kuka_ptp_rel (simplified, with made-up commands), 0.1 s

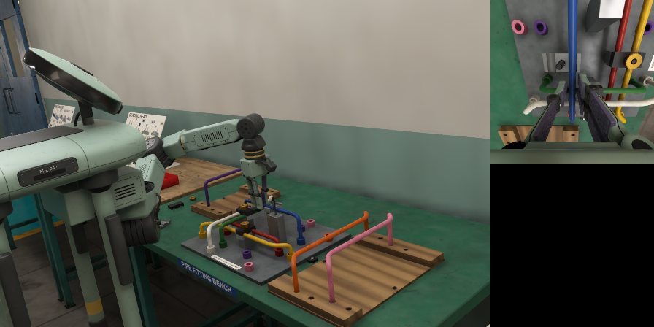R joints -55 106 70 115 67 100 26, 631 -40 106, 0 0 -100, -100 0 0, 19. Torso joints 602. Base. Camera -290 -1213 652, 58 77 -27, 77 -62 -13

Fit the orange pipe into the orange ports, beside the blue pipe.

PTP_REL {A1 0.08, A2 0.52, A3 -0.66, A4 -0.58, A5 -0.67, A6 0.53, A7 0.13}
